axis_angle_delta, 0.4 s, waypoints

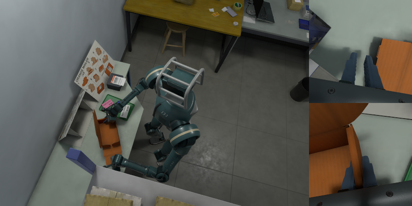R 483 -211 22, 62 1 -78, -9 -99 -8, 9. L 511 166 49, 25 -2 -97, -11 -99 -1, 15. Base. Camera 408 484 1671, -20 -39 -90, -94 34 5

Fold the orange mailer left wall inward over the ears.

right position: 0.1 -0.4 -0.3; rotation: 0.97 -0.25 0.03 5.1; gripper: 0.0
left position: 0.1 -1.8 -0.9; rotation: 0.04 0.00 -1.00 1.1
base: 0.0 0.0 0.0
